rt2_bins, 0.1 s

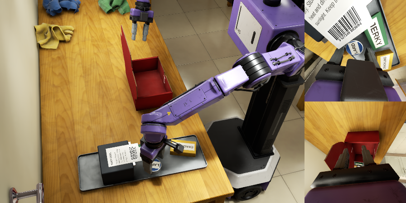R 553 -171 160, 23 42 -88, -97 0 -25, 40. L 621 405 43, -1 0 -100, -74 -67 0, 65. Base. Camera 772 1020 1028, -16 -67 -73, -97 23 0

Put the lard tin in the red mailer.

0 128 128 128 128 128 128 147 128 127 127 128 128 128 79 128 128 128
